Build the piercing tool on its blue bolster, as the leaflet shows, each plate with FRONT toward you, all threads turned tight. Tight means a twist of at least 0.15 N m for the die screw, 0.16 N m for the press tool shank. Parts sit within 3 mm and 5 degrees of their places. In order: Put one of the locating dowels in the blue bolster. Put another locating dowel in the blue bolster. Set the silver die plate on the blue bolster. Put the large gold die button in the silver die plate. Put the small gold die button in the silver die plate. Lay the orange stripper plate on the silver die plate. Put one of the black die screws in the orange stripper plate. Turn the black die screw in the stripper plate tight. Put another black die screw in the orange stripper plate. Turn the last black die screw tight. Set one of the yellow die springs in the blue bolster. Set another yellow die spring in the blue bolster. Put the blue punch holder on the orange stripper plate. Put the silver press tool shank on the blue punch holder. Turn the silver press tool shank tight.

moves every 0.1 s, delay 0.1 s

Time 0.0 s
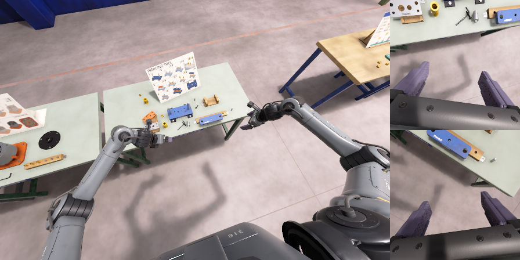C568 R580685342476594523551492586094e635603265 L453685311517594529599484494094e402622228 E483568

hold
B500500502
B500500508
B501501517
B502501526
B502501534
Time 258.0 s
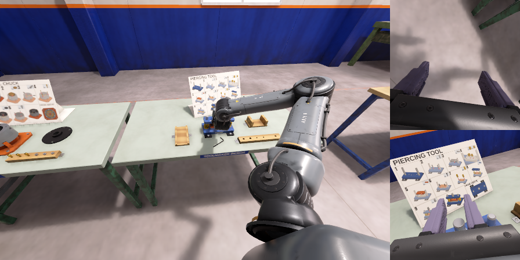C543 R539607421513524596599499486034e594548346 L412693231485594530560484578094e452630142 E427543

R499503500482500503500
R500504500482500503500
R500504500482500502500
R500504500482500502500
R500504500483500503500
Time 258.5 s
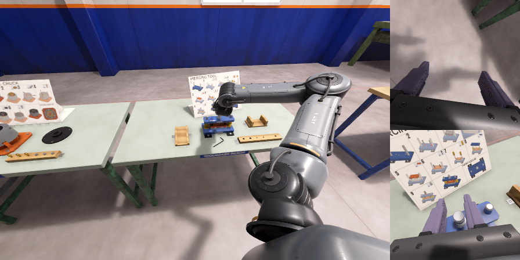C543 R539609421512553584599499487034e597546343 L412692231485594530560484578094e452630142 E427543

R500503499483500503500e499496499
R500503499482500503500e495490500
R500503499482500503500e492488501
R499503499482500502500e490487502
R499503498482500502500e487487503
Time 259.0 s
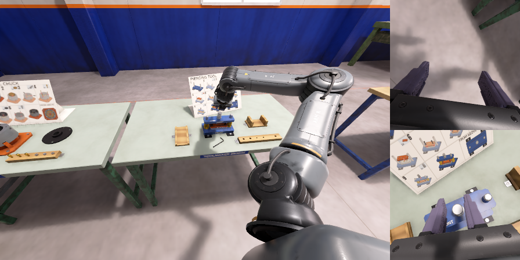C543 R539611421508580559599499487034e594542343 L412693231485594530560484578094e452630142 E427543

R499503498483500503500e486489504
R500502498483500503500e484489505
R500502498482500503500e482489506
R500502498482500502500e478490508
R499501498483500502500e475491509
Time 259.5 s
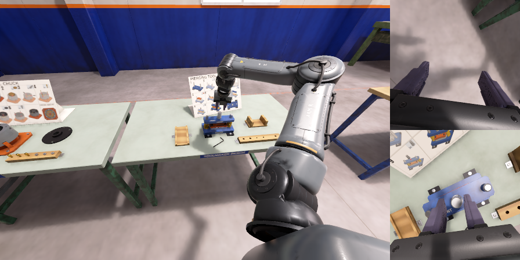C543 R539612420504595532599500487034e587537345 L412693231485594530560484578094e452630142 E427543

R499501498483500503500e473492509
R500501498483500503500e470492509
R500500498484500502500e468494509
R499500498490500501500
R499501499496500501500e489496501
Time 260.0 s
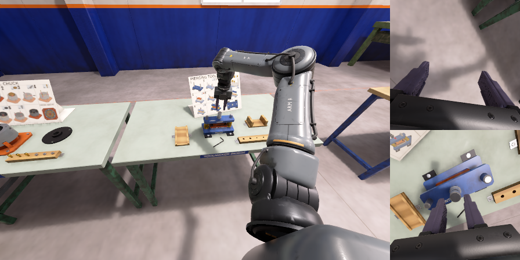C543 R538613418500600501599500487034e570532351 L412693231485594530560484578094e452630142 E427543

hold
hold
hold
R500499500500477500497e495490496
R500500500500454500500
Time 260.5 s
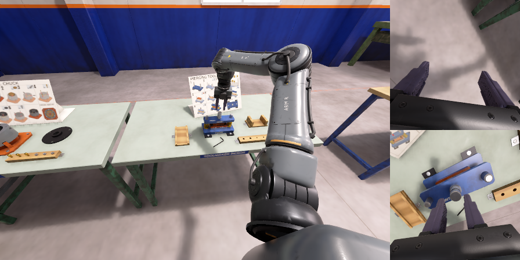C543 R538613418500600500600500492034e569531350 L412692231485594530560484578094e452630142 E427543

R500500500500447500500
R500500500500447500500
R500500500501447500500
R500500500500447500500
R500500500500447500500
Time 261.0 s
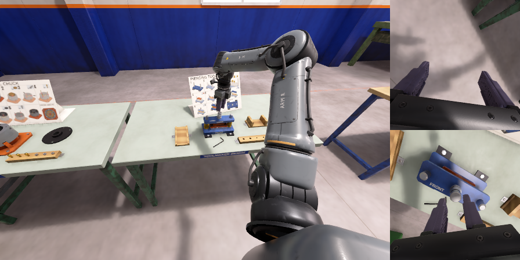C543 R538613418500600500559500580031e563523347 L412693231485594530560484578094e452630142 E427543

R500500500500447501500
R500500500500447500500
R500499500500447500500
R500499500500446500500
R500500500500447500500
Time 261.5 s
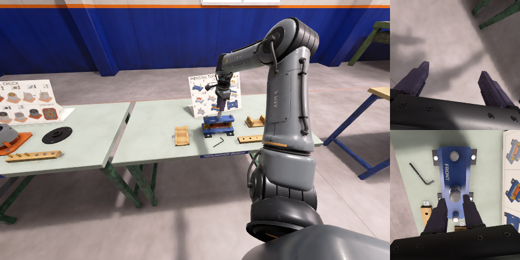C543 R538613418500600500462500592031e556517343 L412693231485594530560484578094e452630142 E427543

R500501500500447500500
R500500500500448501500
R500499500500455500500
R500500501500462500500e481497497
R500501501500464500500
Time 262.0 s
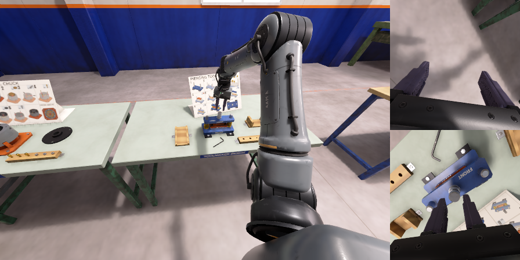C543 R538613419500600500401500516031e546513340 L412693231485594530560484578094e452630142 E427543

R500500500500465500500
R500500500500465500500
R500501500500467501500
R499509499499480501500e471523512
R499518499e482521512
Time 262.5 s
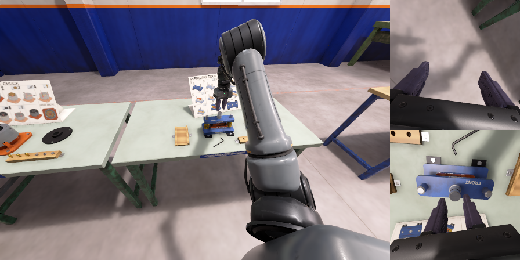C543 R539613419501600501408501461031e529518341 L412693231485594530560484578094e452630142 E427543

R500522499500499501500e489518510
R501520500e491515508
R501516500e494512506
R500512501e498507504
hold
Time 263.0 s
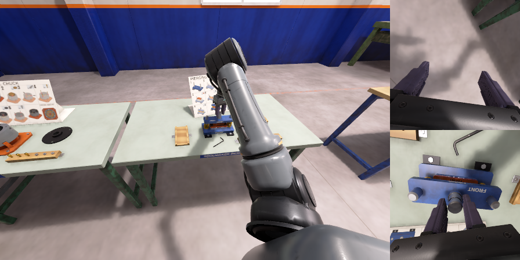C543 R539624419500600500409500458031e521528347 L412692231485594530560484578094e452630142 E427543

R500502500
R499500500
R499500500500500500469
hold
hold
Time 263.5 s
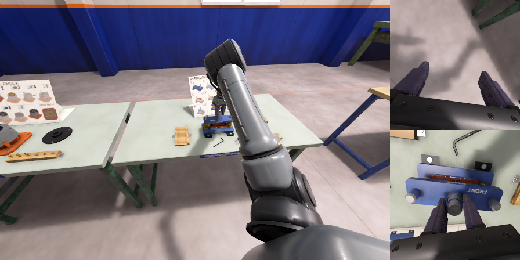C543 R538625419500600500409500458031e521528347 L412693231485594530560484578094e452630142 E427543

hold
hold
hold
R500500500500512500500
R500500500500534500500
R500500500500549500500
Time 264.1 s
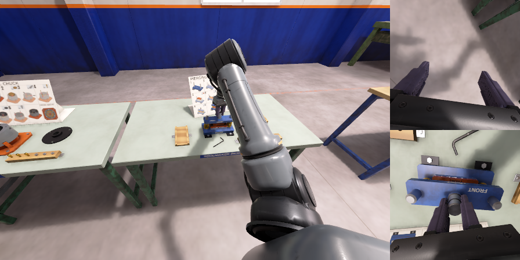C543 R539625419500600500404500472024e523527346 L412693231485594530560484578094e452630142 E427543

R500500500500554500500
R499500500500554500500
R499500500500554500500
R499500500500554500500
R499500500500554500500
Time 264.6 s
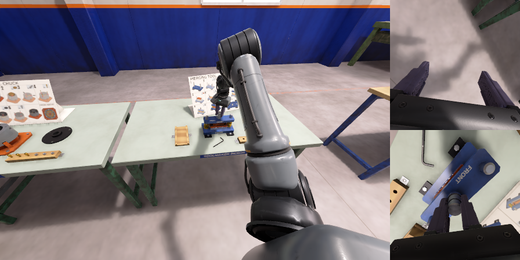C543 R539625419500600500427500568024e531521344 L412693231485594530560484578094e452630142 E427543

R499500500500554500500
R499500500500553501500
R499500500500553501500
R499500500500554500500
R499500500500554500500
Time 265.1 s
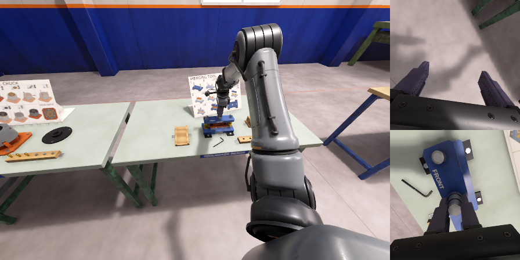C543 R539625419500600500511500599024e539519344 L412693231485594530560484578094e452630142 E427543

R499500500500554500500
R499500500501554500500
R499500500501553500500
R499500500500553500500
R499500501500554500500e514504503
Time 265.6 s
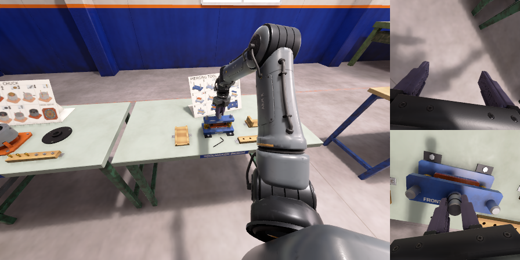C543 R539625418500600500595500532024e551520345 L412693231485594530560484578094e452630142 E427543

R499500500501554500500
R500500500501554500500
R500500501500553500500
R500500501500553500500
R500500500500554500500
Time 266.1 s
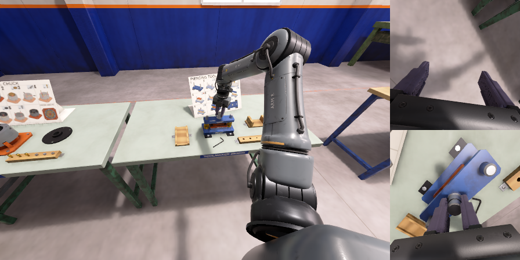C543 R539625418500600500582500443024e558523347 L412693231485594530560484578094e452630142 E427543

R500500500500554500500
R500500500500554500500e511511504
R500500500500554500500
R500500500500553500500
R500500500500553500500
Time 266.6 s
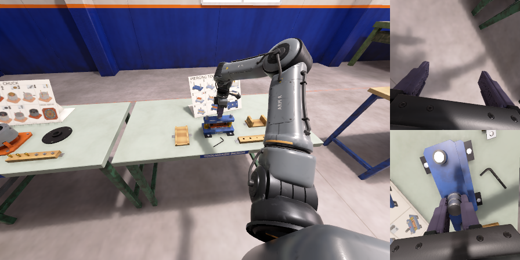C543 R539625418500600500492500400024e565529350 L412692231485594530560484578094e452630142 E427543

R500500500500554500500
R500500500500554500500
R500499500500553500500e507511504
R500499500500553500500e503505502
R500499500500554500500
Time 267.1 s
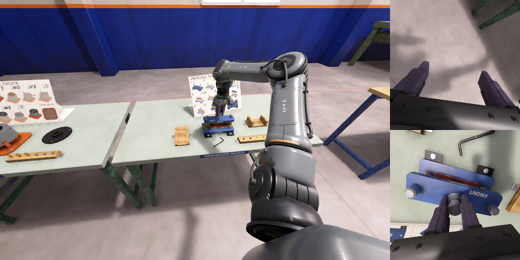C543 R539625419500600500406500465024e571537353 L412692231485594530560484578094e452630142 E427543

R500499500500554500500e504509503
R500499500500542500500e501503501
R500499500500520500500
hold
hold
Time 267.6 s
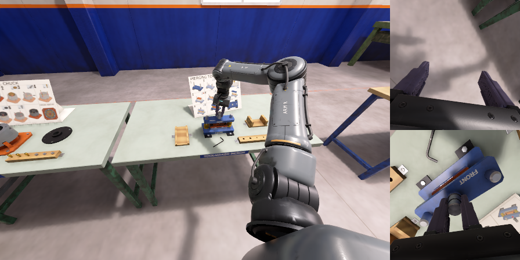C543 R539625419500600500406500533024e572540354 L412692231485594530560484578094e452630142 E427543

hold
hold
hold
hold
R499498500
hold
hold
R500498500500500500510
R500498500500500500507
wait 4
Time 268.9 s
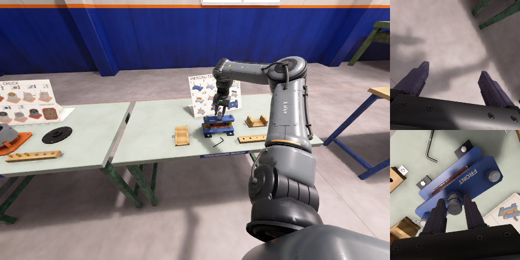C543 R539624419500600500406500533034e572539354 L412692231485594530560484578094e452630142 E427543

R500501499500488500500
R500501500500466500500
R500500500500451500500
R500500500500446500500e490484495
R500500500500446500500
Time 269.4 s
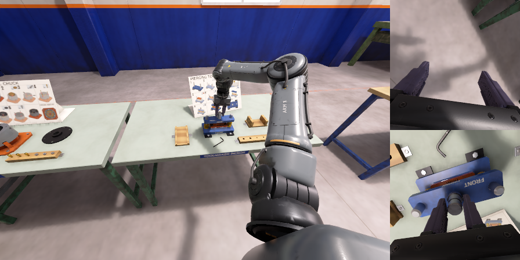C543 R538625418500600500402500479031e570535352 L412693231485594530560484578094e452630142 E427543

R500499500500446500500
R500500500500446500500
R500500500500446500500
R500500500500446500500e486485494
R500500500500447500500
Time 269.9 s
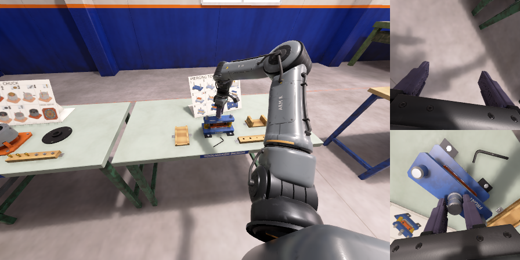C543 R539625419500600500459500409031e565529350 L412692231485594530560484578094e452630142 E427543

R500500500500447500500
R500500500500446500500
R500499500501447500500
R500499500501447501500
R500500500500446500500e483491496
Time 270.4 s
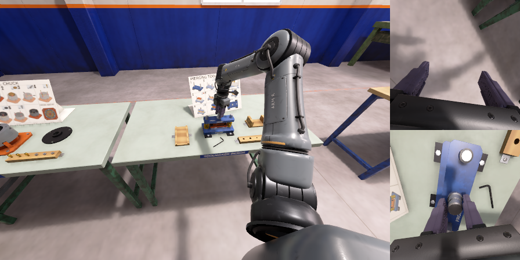C543 R538625418500600500566500425031e556521346 L412693231485594530560484578094e452630142 E427543

R500500500500446500500
R500500500500447500500
R500500500500447500500
R500500500500446500500
R500500500500447500500
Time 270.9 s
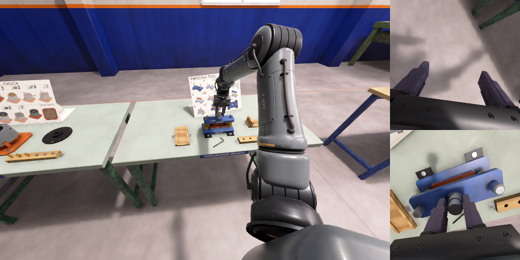C543 R538625418500600500600500508031e548519345 L412693231485594530560484578094e452630142 E427543

R500500500500447500500
R500500500500447500500e481502500
R500500501500446501500
R500499501500446501500
R500500500500447500500
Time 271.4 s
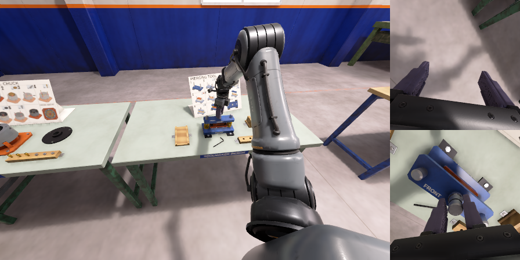C543 R538625419500600500543500590031e538519344 L412693231485594530560484578094e452630142 E427543

R500500500500447500500
R500500500500446500500
R500500500500446500500
R500500500500447500500
R500500500500447500500
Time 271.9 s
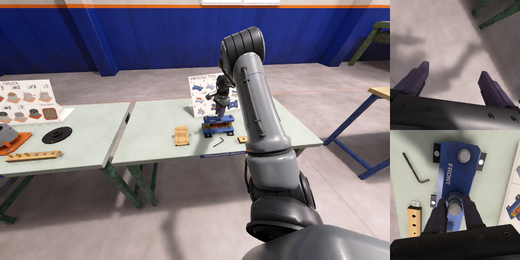C543 R538625419500600500445500583031e529522345 L412693231485594530560484578094e452630142 E427543

R500500500499447500500e483514505
R500500500500446500500
R500500500500446500500
R500500500500447500500
R501501500500459500500
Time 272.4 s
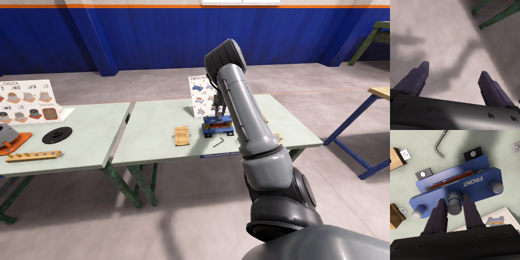C543 R538625418500600500400500495031e520529347 L412693231485594530560484578094e452630142 E427543

R501501500500481500500
R500500500
R500500500500500500500
R500500500500500500469
hold
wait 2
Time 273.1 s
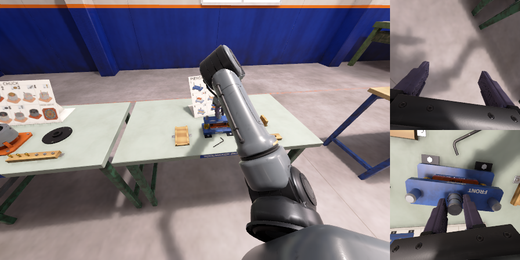C543 R539625418500600500409500458031e518532348 L412693231485594530560484578094e452630142 E427543

hold
hold
hold
hold
R499500500500512500500
R499500500500534500500
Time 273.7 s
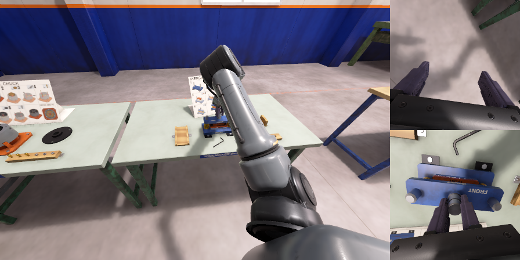C543 R539625419500600500409500458024e518532348 L412693231485594530560484578094e452630142 E427543

R500500500500549500500
R500500500500554500500
R499500500500554500500
R499500500500554500500
R499500500500554500500
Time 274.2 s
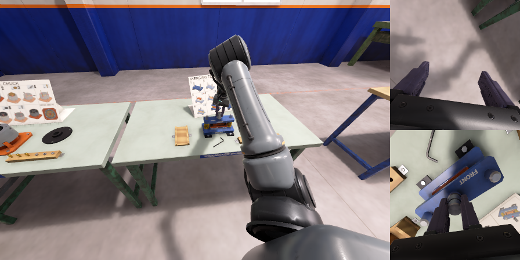C543 R539625419500600500414500551024e526524345 L412693231485594530560484578094e452630142 E427543

R499500500500554501500
R500500500500554501500
R499500500500554500500
R499500500500553500500
R499500500500553501500
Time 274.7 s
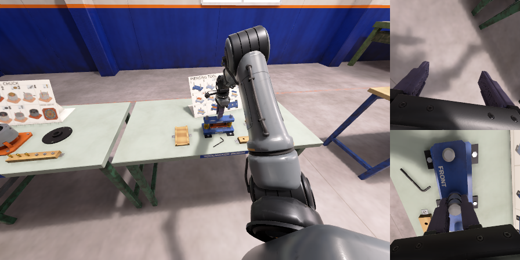C543 R539625419501600500490500600024e533520344 L412693231485594530560484578094e452630142 E427543

R499500500501554501500
R499500500501554500500e515497499
R499500500500553500500
R499500500500553500500
R500500500501554500500
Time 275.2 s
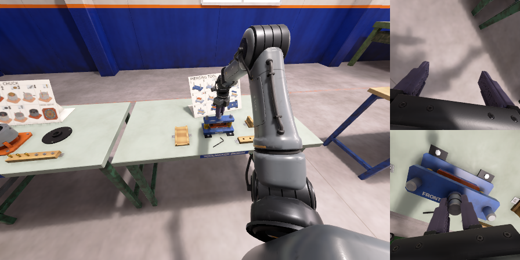C543 R539625418500600500581500559024e543518344 L412693231485594530560484578094e452630142 E427543

R500500500501554500500
R499500500500554500500
R499500500500554500500e514504502
R499500500500553500500
R499500500500553500500
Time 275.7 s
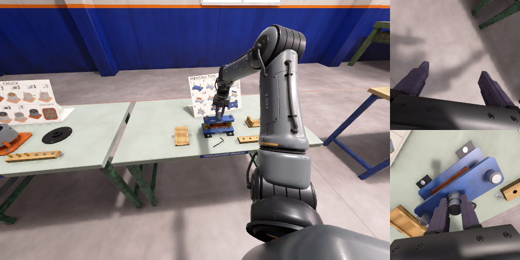C543 R539625418500600500592500460024e552520346 L412693231485594530560484578094e452630142 E427543

R500500500500554500500
R500500500500554500500
R499499500500553500500
R499499500500554500500e512509504
R499499500500554500500
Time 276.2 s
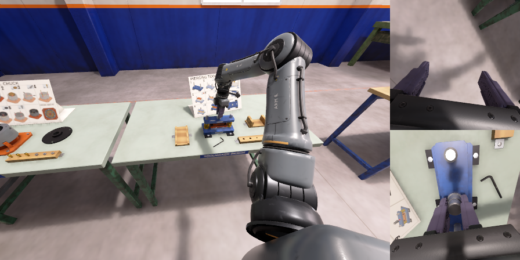C543 R539625418500600500513500401024e561525348 L412693231485594530560484578094e452630142 E427543

R500499500500553500500
R500499500500553500500
R499499501500554500500
R499499501500554500500e509514505
R500499500500554500500
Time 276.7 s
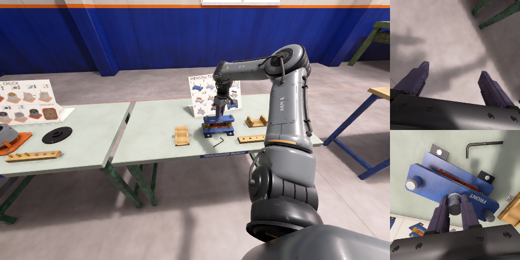C543 R539625418500600500421500439024e568533351 L412693231485594530560484578094e452630142 E427543

R500499500500553500500
R500499500500553500500e507512504
R499499500500541500500
R499499500500520500500
hold
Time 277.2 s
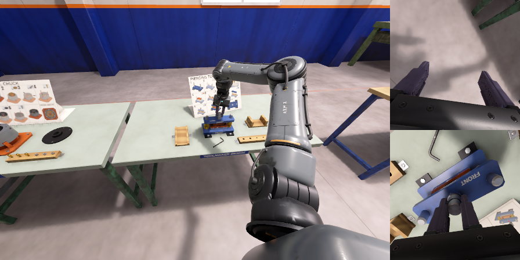C543 R539626418500600500404500529024e572540354 L412693231485594530560484578094e452630142 E427543

hold
R500499500500499500510
R500499500500499500507
hold
hold
hold
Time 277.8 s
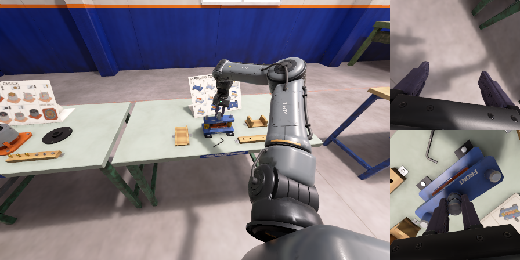C543 R539625418500600500406500533031e572540354 L412693231485594530560484578094e452630142 E427543

hold
R500501500500496500500
R500501500500477500500
R500500500500457500500
R500500500500448500500
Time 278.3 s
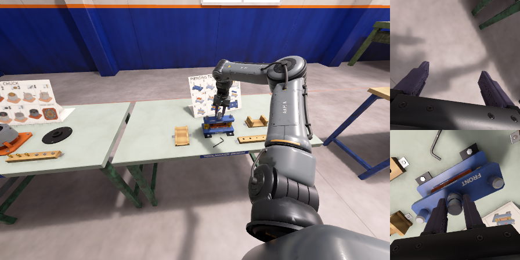C543 R539625418500600500400500509031e572539354 L412693231485594530560484578094e452630142 E427543

R500500501500446500500e490483494
R500500500500446500500
R500499500500447500500
R500500500500446500500
R500500500500446500500
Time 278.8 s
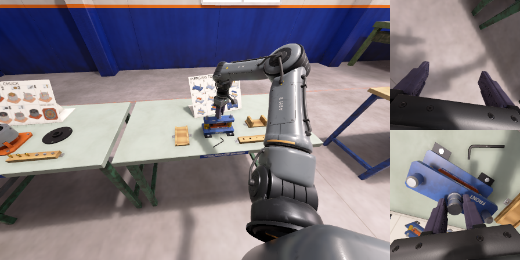C543 R539625419500600500441500419031e567531351 L412693231485594530560484578094e452630142 E427543

R500500500500447500500e487486493
R500499500500447501500
R500499500500446501500
R500500500500446500500
R500500500501446500500
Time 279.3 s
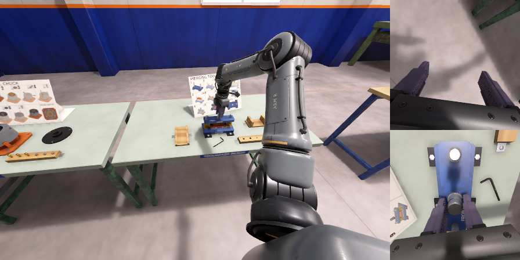C543 R538625418500600500540500408031e560524348 L412692231485594530560484578094e452630142 E427543

R500500500501446500500
R500500500500447500500e482492496
R500500500500447500500
R500500500500446500500
R500500500500447500500
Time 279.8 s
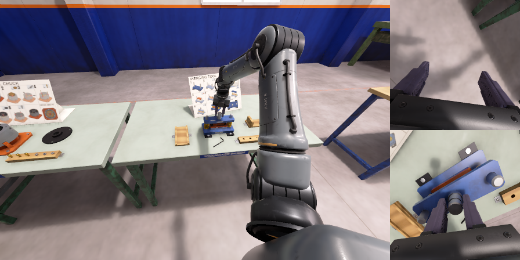C543 R539625418500600500599500488031e551519345 L412693231485594530560484578094e452630142 E427543

R500500501500447500500
R500500500500446500500
R500499500500446500500
R500500500500446501500e481502500
R500500501500447501500
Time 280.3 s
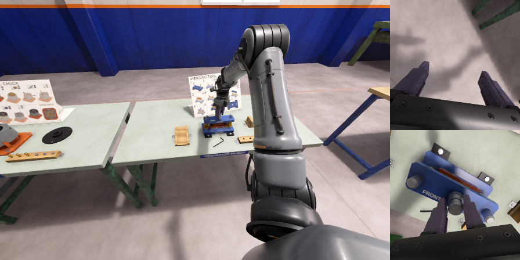C543 R538625418500600500561500579031e542518344 L412693231485594530560484578094e452630142 E427543

R500500500500447500500
R500500500500447500500
R500500500500446500500
R500500500500446500500
R500500500500447500500
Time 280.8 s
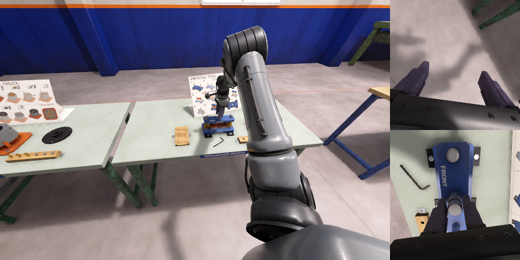C543 R538625419500600500463500593031e531521345 L412692231485594530560484578094e452630142 E427543

R500500500500447500500
R500500500500446500500
R500500500500446500500
R500500500499446500500
R500500500500447500500
